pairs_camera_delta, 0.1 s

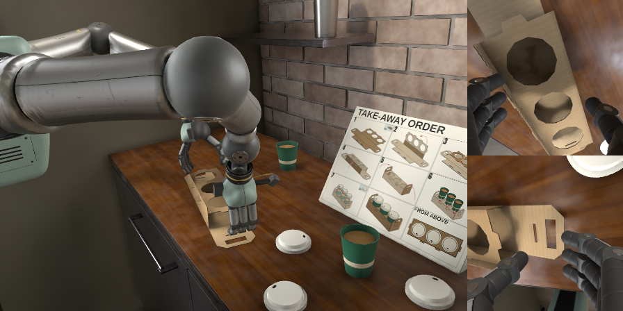R 6 154 921, -4 75 66, 31 64 -70, 39, tips 0 -29 145, 23 28 147, 0 28 147, -23 28 146. L -92 27 1192, 25 93 28, 95 -19 -23, 95, tips 0 58 145, 23 -54 146, 0 -54 146, -23 -54 146. Base. Camera 1452, -8 -93 -36

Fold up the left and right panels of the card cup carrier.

R: position x=+0 y=+1 z=+0 rotation rx=+0.0 ry=+0.1 rz=+0.0 grip=-1 thumb thumb_x=+0 thumb_y=+1 thumb_z=+0 index index_x=+0 index_y=+0 index_z=+0 middle middle_x=+0 middle_y=+0 middle_z=+0 ring ring_x=+0 ring_y=+0 ring_z=+0 | L: position x=-8 y=-12 z=+23 rotation rx=+0.1 ry=+12.4 rz=+2.8 grip=-15 thumb thumb_x=+0 thumb_y=-6 thumb_z=-1 index index_x=+0 index_y=+11 index_z=+0 middle middle_x=+0 middle_y=+11 middle_z=+0 ring ring_x=+0 ring_y=+12 ring_z=+0 | base forward=+0 left=+0 turn_left=+0.0
